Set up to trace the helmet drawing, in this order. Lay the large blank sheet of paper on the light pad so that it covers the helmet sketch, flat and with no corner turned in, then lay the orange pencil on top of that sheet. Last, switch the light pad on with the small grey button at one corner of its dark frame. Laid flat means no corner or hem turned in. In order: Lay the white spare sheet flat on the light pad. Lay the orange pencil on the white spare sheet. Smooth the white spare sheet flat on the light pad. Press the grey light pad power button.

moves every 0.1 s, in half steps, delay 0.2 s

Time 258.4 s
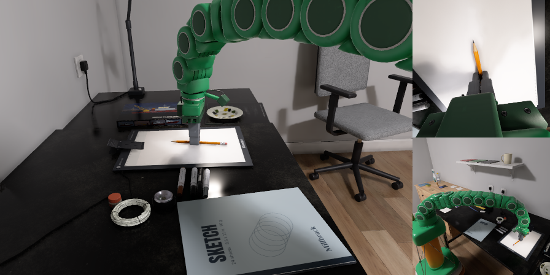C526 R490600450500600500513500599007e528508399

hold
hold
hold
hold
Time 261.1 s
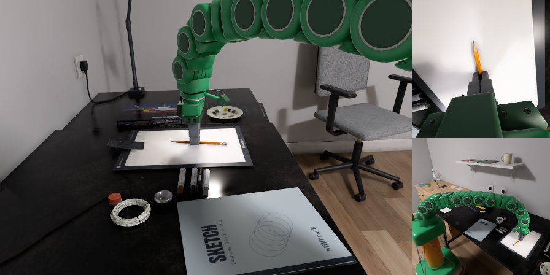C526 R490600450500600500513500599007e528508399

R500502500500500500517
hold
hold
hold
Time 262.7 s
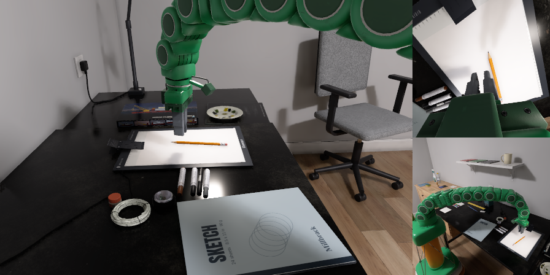C526 R478589442498600502527499596013e521500391

R412502442501532506500
R413504444501530506500
R415508447501528504490e451528462
R432522457502522502500
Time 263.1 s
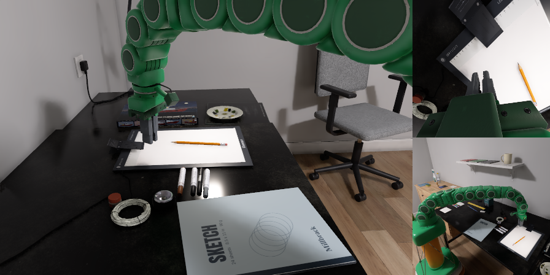C526 R459589430495600504549499587010e509503382

R454536469502512502500
R471544479500506502500
R483536489
R492518497
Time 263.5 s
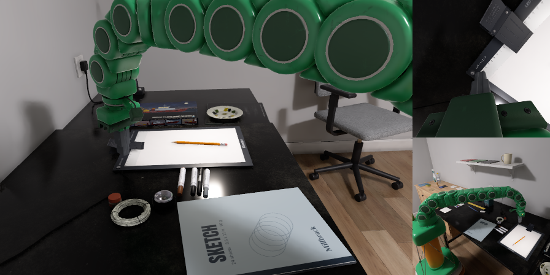C526 R444593420494600506563499578000e499511375

hold
R500498500
hold
hold
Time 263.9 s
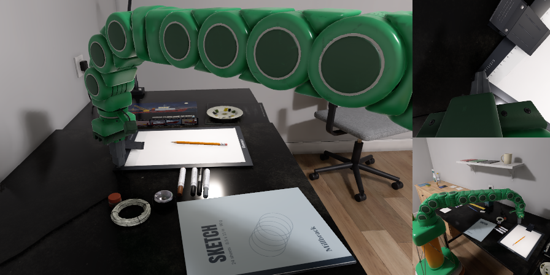C526 R442598419494600506564500577000e498515374

hold
hold
hold
hold
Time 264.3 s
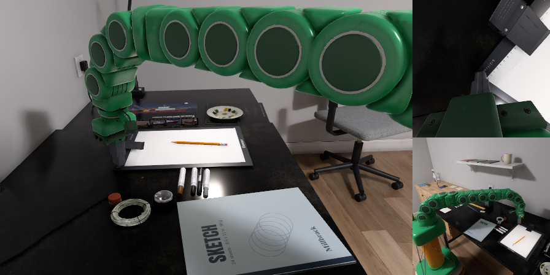C526 R442598419494600506564500577000e498515374

hold
hold
hold
hold
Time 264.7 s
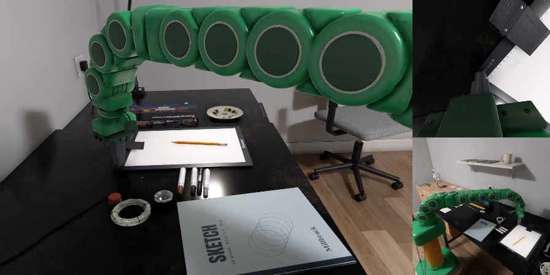C526 R442598419493600506564500577000e498515374

R498500498
R497502493
R497502491
R497502493
hold
R500502498
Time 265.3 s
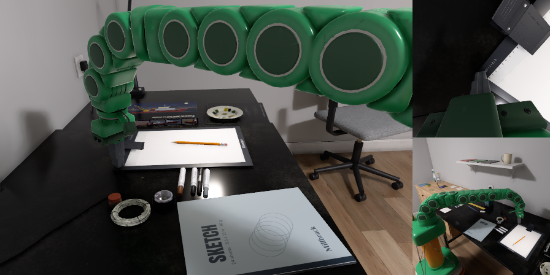C526 R441599418493600506564500577000e497514373

R500502500
R500504500
hold
R500502500
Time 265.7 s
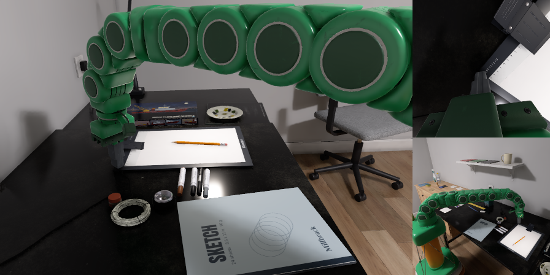C526 R441599417493600506564500577000e497515373

R500502500
R500502500
R500504500
hold
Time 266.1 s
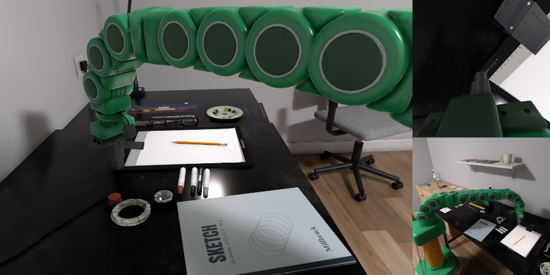C526 R441600417493600506564500577000e497515373

R500504500
R500500500
hold
hold
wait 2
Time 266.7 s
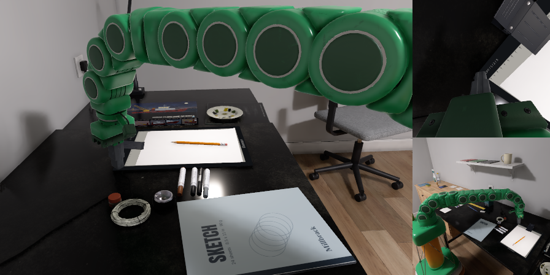C526 R441600417493600506564500577000e497515373

hold
R500486500
R500470498500500500539
R505448495
R512430490500500500540
R523422481500500500540
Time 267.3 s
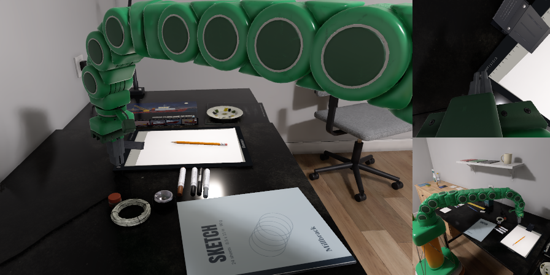C526 R441595417493600506564500577010e497513373

R528416474500500500540
R537422469498500498540
R539426468498498500534
R535450471
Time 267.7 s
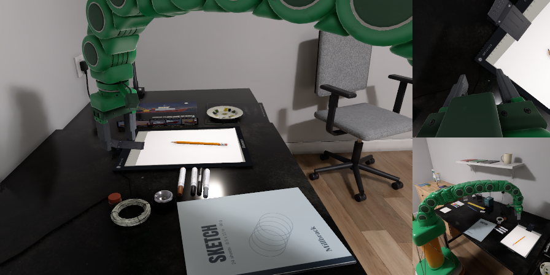C526 R446578413493600506564500577068e501494369

R523468479
R514484490
hold
hold
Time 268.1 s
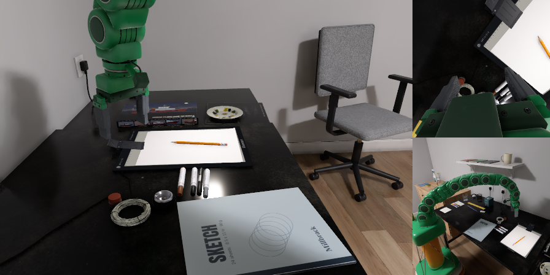C526 R453569408492600506563500578094e507479365

hold
hold
hold
hold
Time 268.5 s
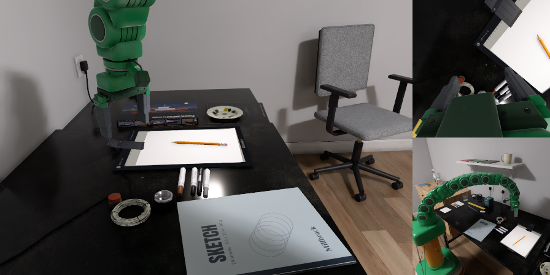C526 R453569408493600506563500578094e508478364

hold
hold
hold
hold
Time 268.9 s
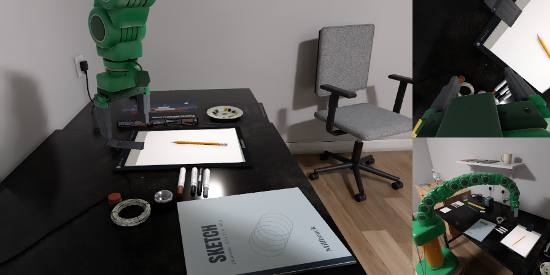C526 R453569408493600505563500578094e508478365

hold
hold
hold
hold
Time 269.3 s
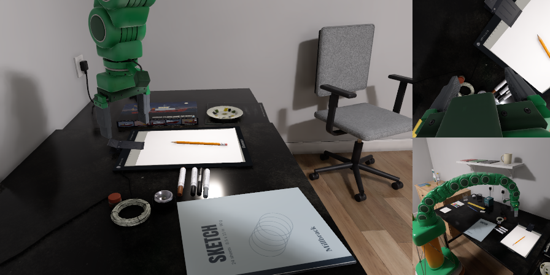C526 R453569407493600505563500578094e508478365

done
